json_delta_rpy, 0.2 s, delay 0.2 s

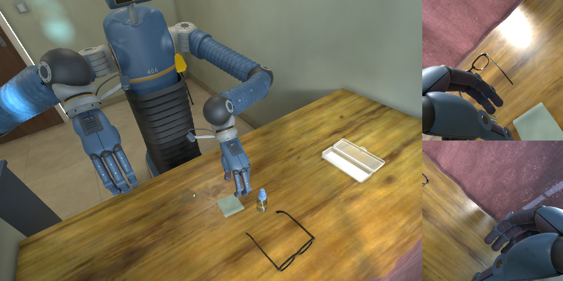R 880 -285 299, 0 0 -100, 100 0 0, 70, tips 15 -1 143, 23 84 142, 6 84 142, -10 85 137. L 907 -25 96, -1 -5 -100, -100 2 1, 56, tips 15 -6 144, 24 -77 142, 6 -77 142, -9 -31 71. Camera 1291 -246 660, -70 31 -65, 49 86 -11

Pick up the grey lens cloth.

{"right": {"position": {"x": 0.2, "y": 0.5, "z": -0.5}}, "left": {"position": {"x": -0.2, "y": -0.7, "z": 0.7}, "rotation": {"roll": 0.5, "pitch": 0.4, "yaw": -0.9}}}
